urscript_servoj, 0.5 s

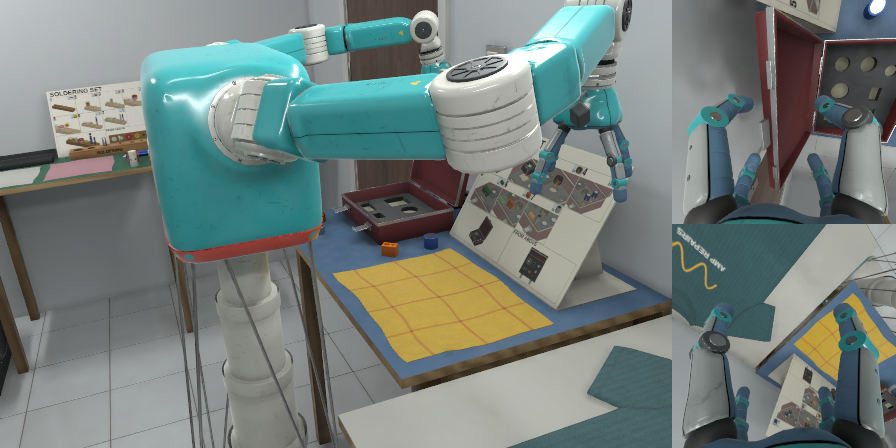R joints 67 80 -48 101 -82 103 128, 438 -398 344, 0 0 -100, 0 100 0, 126, tips 0 -73 123, 72 0 123, 0 72 123, -72 0 123. L joints 78 59 -65 73 -97 83 -102, 606 351 293, 25 1 -97, -65 -74 -18, 88, tips 0 51 124, 51 0 123, 0 -50 123, -50 0 123. Torso joints 527. Base. Camera -101 -1057 620, 25 89 -37, 95 -30 -7
servoj([1.1756, 1.3917, -0.8393, 1.7614, -1.4316, 1.7918, 2.2302]) # right
rq_move(0) # right
set_thumb([0.000, -0.073, 0.123]) # right
set_index([0.072, 0.000, 0.123]) # right
set_middle([0.000, 0.072, 0.123]) # right
set_ring([-0.072, 0.000, 0.123]) # right
servoj([1.3644, 1.0271, -1.1329, 1.2770, -1.6868, 1.4424, -1.7775]) # left
rq_move(78) # left
set_thumb([0.000, 0.051, 0.124]) # left
set_index([0.051, 0.000, 0.123]) # left
set_middle([0.000, -0.050, 0.123]) # left
set_ring([-0.050, 0.000, 0.123]) # left
set_torso([0.527])
set_base([0.000, 0.000, 0.0000])

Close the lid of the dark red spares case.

servoj([1.3177, 0.9548, -1.1561, 1.1662, -1.7192, 1.3639, -1.8278]) # left
rq_move(76) # left
set_middle([0.000, -0.051, 0.123]) # left
set_ring([-0.051, 0.000, 0.123]) # left
